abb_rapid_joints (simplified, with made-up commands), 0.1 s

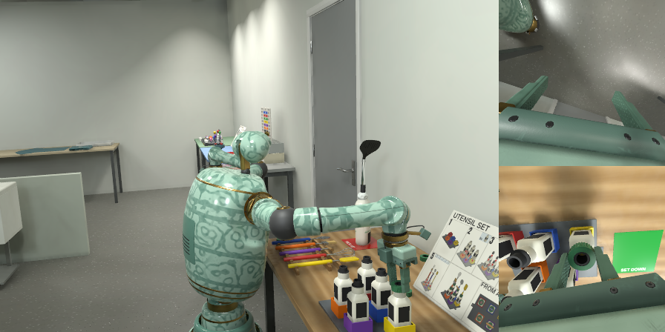R joints 77 110 -60 83 -116 109 -58, 314 -687 959, 9 -2 -100, -1 -100 1, 42. L joints 108 34 75 94 40 128 5, 195 677 965, 0 0 -100, 0 100 0, 110. Torso joints 208. Base. Camera -457 -1651 1502, 34 93 -16, 94 -35 -5
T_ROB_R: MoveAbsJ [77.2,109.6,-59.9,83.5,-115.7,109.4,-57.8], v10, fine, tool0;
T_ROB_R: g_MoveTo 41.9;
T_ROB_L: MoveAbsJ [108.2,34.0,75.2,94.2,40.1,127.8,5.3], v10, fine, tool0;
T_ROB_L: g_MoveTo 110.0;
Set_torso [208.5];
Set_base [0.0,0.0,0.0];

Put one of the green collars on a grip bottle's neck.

T_ROB_R: MoveAbsJ [72.9,107.6,-56.1,81.1,-118.5,114.0,-60.2], v200, fine, tool0;
T_ROB_R: g_MoveTo 31.9;
Set_base [0.1,0.2,0.0];
